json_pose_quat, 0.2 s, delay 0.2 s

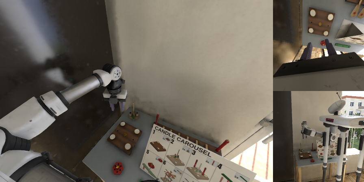R 579 257 1093, -1 0 -100, 24 -97 0, 44. Base. Camera 253 29 1491, 77 27 -58, 33 -94 0
{"arm": {"position": [0.579, 0.257, 1.093], "rotation": [0.001, 0.993, 0.120, -0.006], "gripper": 0.044}, "base": [0.000, 0.000, 0.000]}

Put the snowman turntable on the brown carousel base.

{"arm": {"position": [0.696, 0.259, 1.047], "rotation": [0.002, 0.970, 0.242, -0.002]}}
